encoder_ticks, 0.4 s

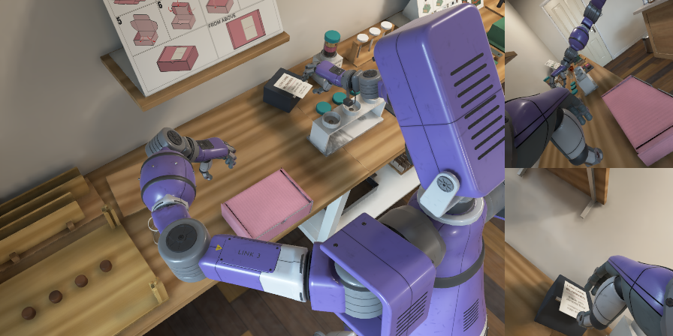R joints 68 54 -79 72 -10 -6 88, 642 -313 122, 52 11 -85, 83 18 53, 38, tips 15 21 124, 21 73 125, 4 73 125, -12 74 122. L joints 84 41 -81 68 123 -68 -77, 510 145 163, 0 -14 -99, 4 99 -14, 50, tips 15 -14 124, 21 -79 125, 4 -80 125, -12 -80 122. Torso joints 525. Base. Camera -77 505 1121, 46 -37 -81, -61 -79 2
2822,2657,1153,2863,1937,1979,3055,38,15,21,124,21,73,125,4,73,125,-12,74,122,3004,2519,1130,2826,3445,1273,1171,50,15,-14,124,21,-79,125,4,-80,125,-12,-80,122,525,0,0,2048

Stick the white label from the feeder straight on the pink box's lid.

2806,2639,1172,2837,1926,1989,3049,38,15,20,124,21,73,126,4,73,125,-12,75,122,3004,2519,1130,2824,3446,1272,1171,50,15,-14,124,21,-79,125,4,-80,125,-12,-80,122,525,0,0,2048
